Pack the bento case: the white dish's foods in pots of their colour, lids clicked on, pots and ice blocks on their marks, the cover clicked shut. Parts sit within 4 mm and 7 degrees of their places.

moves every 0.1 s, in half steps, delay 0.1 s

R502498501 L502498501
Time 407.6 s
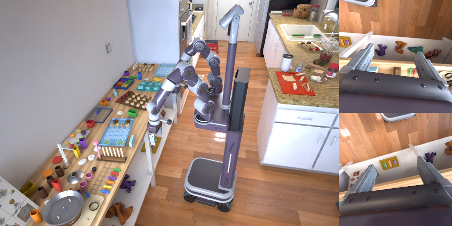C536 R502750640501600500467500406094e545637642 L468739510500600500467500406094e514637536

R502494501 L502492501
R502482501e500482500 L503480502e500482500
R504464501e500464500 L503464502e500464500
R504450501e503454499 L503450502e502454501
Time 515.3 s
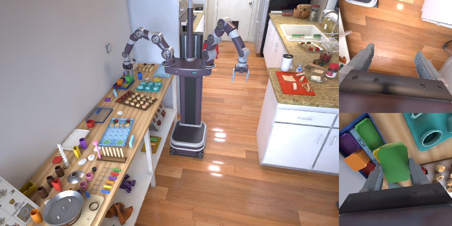C536 R381758781500600499586499449058e425647767 L629721658500600501598500478094e599619700

R470548601503464499500
R469574573504472501500
R480556540503484502500
R493520514
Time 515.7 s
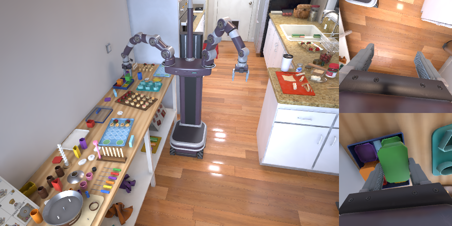C536 R375770800501600499596499470058e420661779 L629720658500600500598500478094e599619700

hold
R504496498
hold
hold
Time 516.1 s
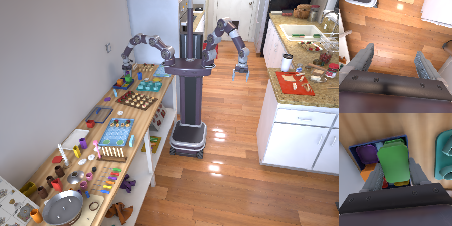C536 R374771801500600500596500471058e420664780 L630721658500600500598500478094e599619700

hold
R500500500
hold
hold
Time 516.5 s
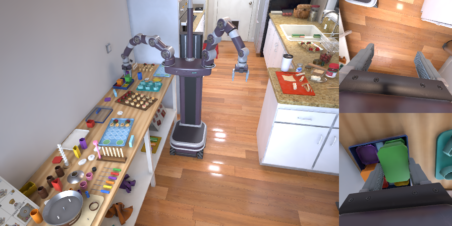C536 R374771801500600500596500471058e419664780 L629720658500600500598500478094e599619700

hold
R502462497
R503438495
R503480492
R502544494
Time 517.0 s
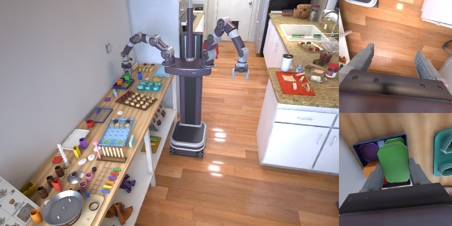C536 R374766801499600500596501471058e421659779 L629720658500600500598500478094e599619700

R499572497
R498568499
R500550500
R501530498
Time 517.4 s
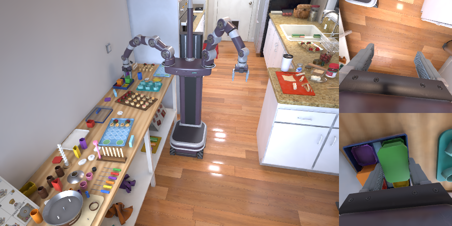C536 R374775800500600499596499471058e418668780 L629720658500600500598500478094e599619700

R501512498
R501504498
hold
hold
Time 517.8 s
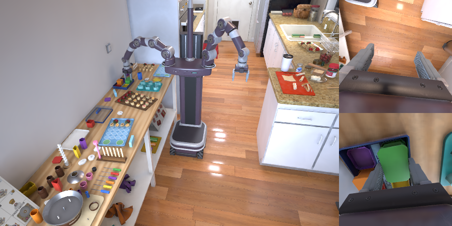C536 R374780800500600499596500471058e417672781 L630721658500600500598500478094e599619700

R501500498500500500510
R502496501500500500509
hold
R500490500
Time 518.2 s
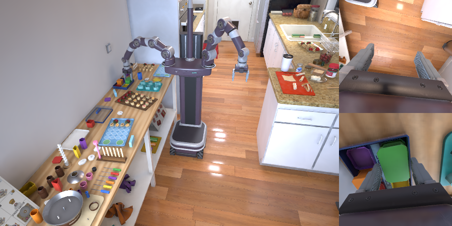C536 R374780800500600499596500471068e417671781 L630721658500600500598500478094e599619700

R501468498
R497446493502498501500
R477454470501490503500
R452476443501484503500
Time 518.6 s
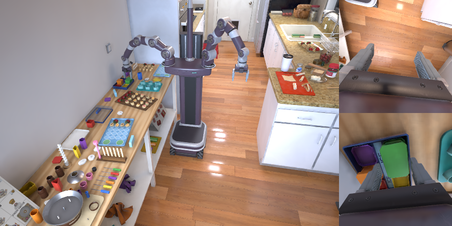C536 R374776800500600499596500472067e419666780 L629720658500600500598500478094e599619700

R436488430501480503500
R436490427502478504500
R438488428501478506500
R440488428499480504500
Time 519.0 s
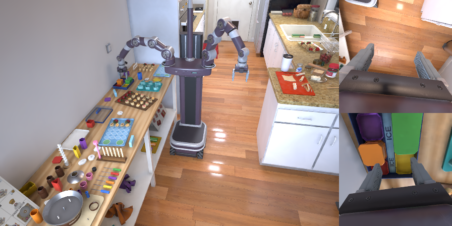C536 R362770786497600500599503486067e414667771 L629720658500600500598500478094e599619700

R439486429499484504500
R443488434501488503500
R463492458501492503500
hold
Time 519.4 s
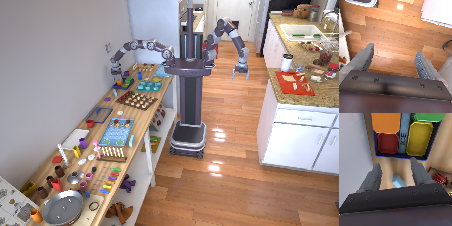C536 R349768771495600500600505498067e410673762 L629720658500600500598500478094e599619700

R500498500499500502500
hold
hold
B502500500
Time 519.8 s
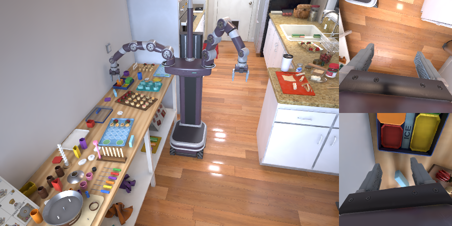C536 R347768769495600500600505500067e409674761 L629720658500600501598500478094e599619700

B507500500
B512500500
B517500500
B521500500
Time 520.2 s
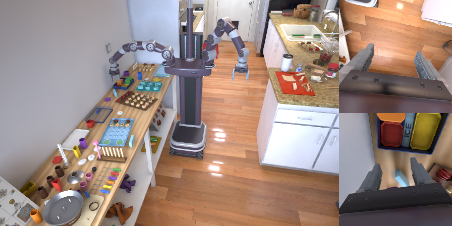C536 R347768767494600500600506499067e409674758 L629720656500600500598500478094e598619697

B526500499
B531500499
B535500500
B539500500
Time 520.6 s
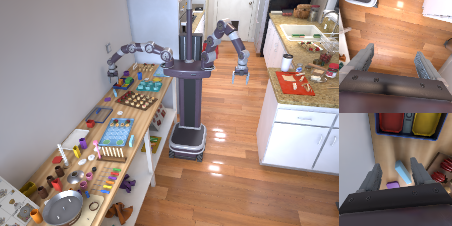C536 R345768756494600500600506499067e406674748 L626720645500600500597500478094e595619687

B544500500
B548500500
B552500500
B555499499
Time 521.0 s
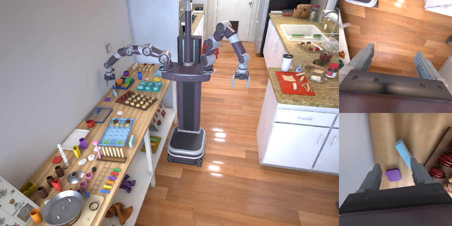C536 R341768741494600500600506499067e402674730 L623720630500600500597500478094e591619669

B558499499
B561500499
B564500500
B567500500
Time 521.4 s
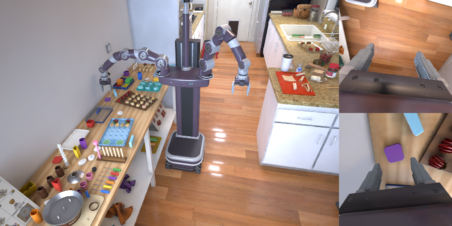C536 R335768715494600500600506499067e396674706 L616720603500600500597500477094e586619645

B568500500
B571500499
B572500499
B574500499
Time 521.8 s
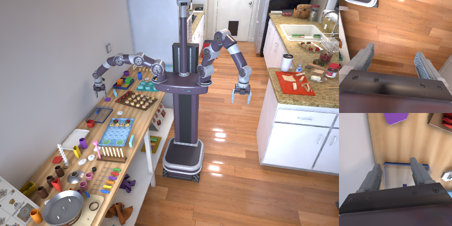C536 R328768686494600500600506499067e390674678 L610720574500600500597500477094e579619616

B575499500
B575499500
B576500499
B577500499
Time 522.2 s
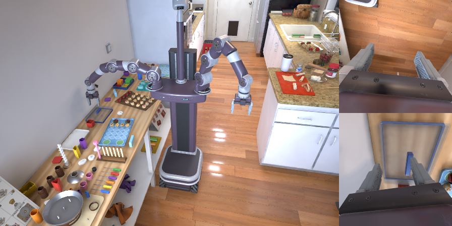C536 R321768655494600500600506499067e383674647 L602721542500600501597500477094e572619585

B576500499
B574500500
B574500500
B573500499
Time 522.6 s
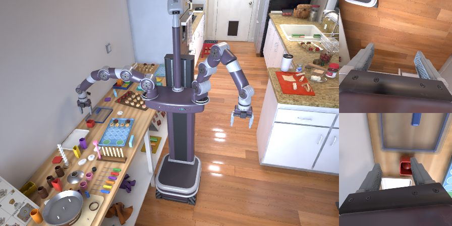C536 R314768623494600500600506499067e375674615 L595721510500600501597500477094e564619552

B572500499
B571500499
B568499500
B565499500
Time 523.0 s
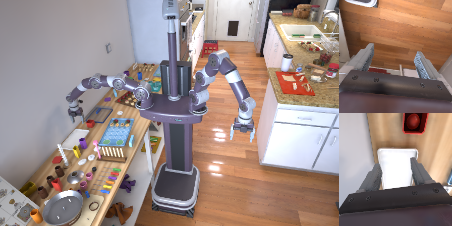C536 R307768597494600500600506498067e368674585 L588720483500600500597500477094e557619522

B562500500
B560500499
B556500499
B554500500
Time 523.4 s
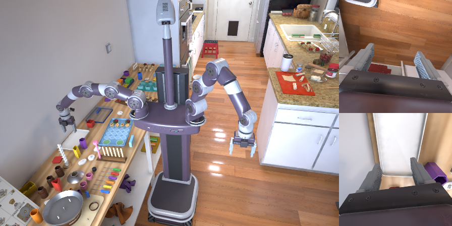C536 R301768570495600500600505498067e362674559 L581720456500600501597500477094e550619496

B550500500
B546500499
B542500499
B538500500
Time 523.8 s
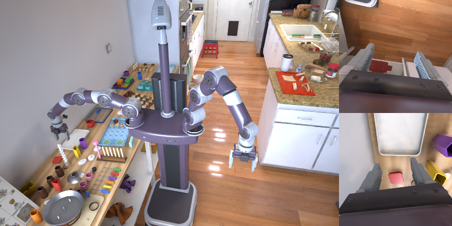C536 R295768546494600500600506498067e357674537 L575721431500600501597500477094e545619474

B534500500
B529500500
B524500500
B519500500
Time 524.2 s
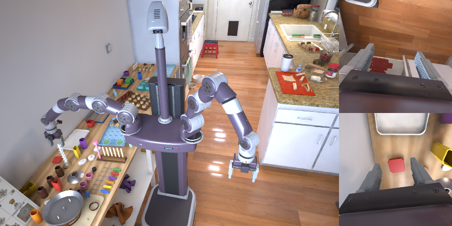C536 R292768532494600500600506498067e353674523 L572721417500600501597500477094e542619460

B514500500
B510500500
hold
hold
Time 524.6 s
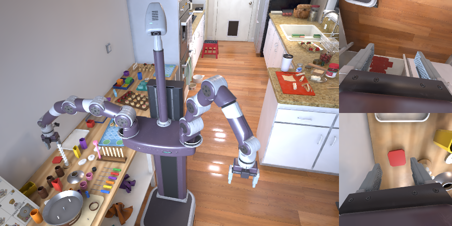C536 R290768525494600500600506498067e352674517 L570721411500600501597500477094e540619453

hold
hold
hold
hold
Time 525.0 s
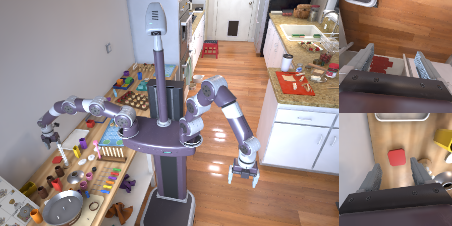C536 R290768526494600500600506498067e352674516 L570720411500600500597500477094e540619453

R498536482
R495574468500498500500
R495592472
R497584486500498500500
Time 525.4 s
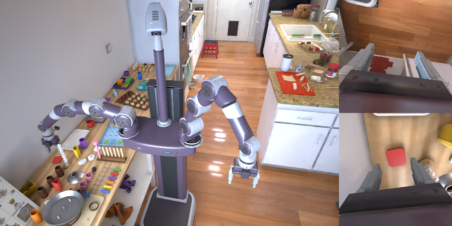C536 R290776522495600500600505499067e350680515 L571721411500600501597500477094e540619453

R499562494
R500536500
R500514500
hold
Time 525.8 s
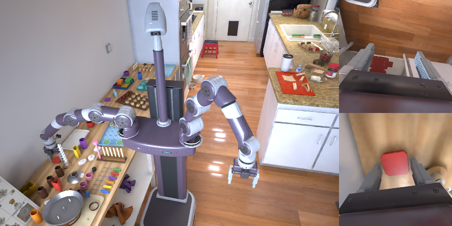C536 R289790520496600500600504499067e349694514 L570720411500600501597500477094e540619453

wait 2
R502498501
hold
R503496502
hold
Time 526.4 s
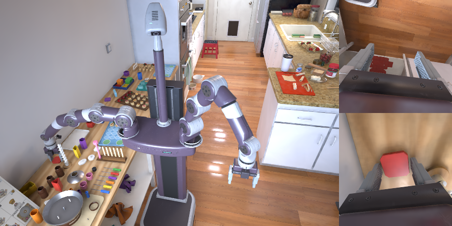C536 R289791520495600500600505499067e349694514 L570720411500600501597500477094e540619453

hold
hold
R503498499500500500460
R503498499500500500460
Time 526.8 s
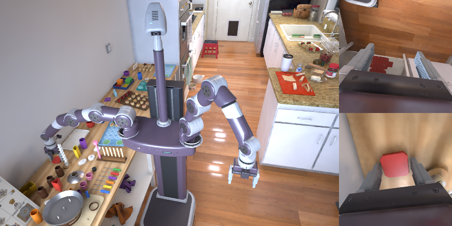C536 R289790520495600500600505499066e349694514 L570720411500600501597500477094e540619453

R503498499500500500460
R502498501500500500490
R502480501500500500490
R502448501500500500490
R503426499499506502500
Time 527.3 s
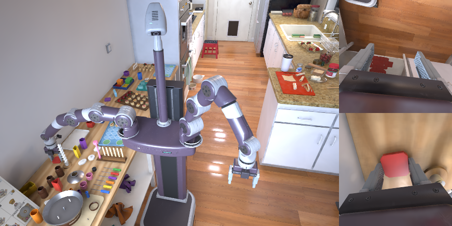C536 R290789520495600500600505499057e349692514 L570720411500600501597500477094e540619453

R507428500500518500500
R509434501500528500500
R507438500498530499500
R506450499499522497500
